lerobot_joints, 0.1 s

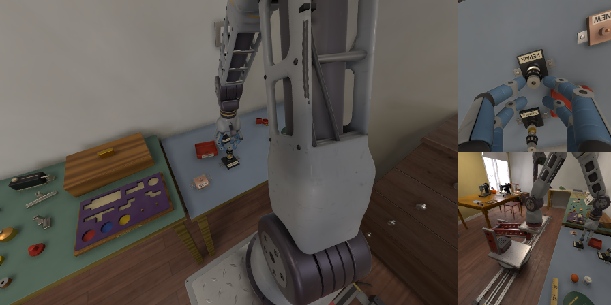R joints 14 23 122 0 34 -88, 744 -106 91, 1 0 -100, 27 96 0, 26, tips 18 -21 147, 18 21 147, -18 20 147, -18 -20 146. Torso joints 335. Base. Head -31 45. Camera 306 149 549, 61 -36 -71, -51 -86 0
{"j1.pos": 13.7, "j2.pos": 23.1, "j3.pos": 122.5, "j4.pos": 0.1, "j5.pos": 34.1, "j6.pos": -88.2, "grip.pos": 20, "thumb_x.pos": 18.3, "thumb_y.pos": -20.6, "thumb_z.pos": 146.6, "index_x.pos": 18.4, "index_y.pos": 21.0, "index_z.pos": 147.0, "middle_x.pos": -18.4, "middle_y.pos": 20.3, "middle_z.pos": 146.5, "ring_x.pos": -18.4, "ring_y.pos": -20.3, "ring_z.pos": 146.4, "t1.pos": 335.3, "forward.pos": 0.0, "left.pos": 0.0, "turn_left.pos": 0.0, "pan.pos": -30.6, "tilt.pos": 45.0}

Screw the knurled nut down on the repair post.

{"j1.pos": 12.7, "j2.pos": 22.9, "j3.pos": 122.9, "j4.pos": 0.3, "j5.pos": 34.0, "j6.pos": -116.4, "grip.pos": 20, "thumb_x.pos": 18.2, "thumb_y.pos": -20.5, "thumb_z.pos": 147.3, "index_x.pos": 18.4, "index_y.pos": 21.1, "index_z.pos": 146.9, "middle_x.pos": -18.4, "middle_y.pos": 20.6, "middle_z.pos": 146.6, "ring_x.pos": -18.4, "ring_y.pos": -20.5, "ring_z.pos": 146.4, "t1.pos": 335.3, "forward.pos": 0.1, "left.pos": 0.1, "turn_left.pos": 0.0, "pan.pos": -30.7, "tilt.pos": 44.9}
